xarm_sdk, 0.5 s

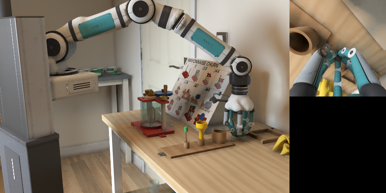R 496 -528 879, 0 0 -100, 81 -58 0, 14, tips 0 -15 146, 15 -5 146, 9 12 147, -8 12 147, -13 -4 147. Base. Camera -539 -1160 1285, 65 73 -22, 74 -67 -3
arm.set_servo_cartesian([495.8, -528.4, 878.8, 179.9, 0.2, 54.4])
arm.set_gripper_position(73)
arm.move_thumb(0.0, -14.7, 146.4)
arm.move_index(14.9, -4.7, 145.9)
arm.move_middle(9.3, 12.2, 146.7)
arm.move_ring(-8.4, 11.7, 146.9)
arm.move_little(-13.3, -4.3, 146.7)
base.move(0.0, 0.0, 0.0)

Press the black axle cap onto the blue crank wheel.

arm.set_servo_cartesian([454.0, -488.2, 961.0, 180.2, 0.0, 49.1])
arm.set_gripper_position(1)
arm.move_thumb(0.0, -2.0, 139.0)
arm.move_index(-1.7, 0.6, 135.3)
arm.move_middle(-2.7, -3.6, 135.1)
arm.move_ring(3.1, -4.5, 134.7)
arm.move_little(4.7, 2.5, 134.8)
base.move(0.1, -0.1, 0.0)
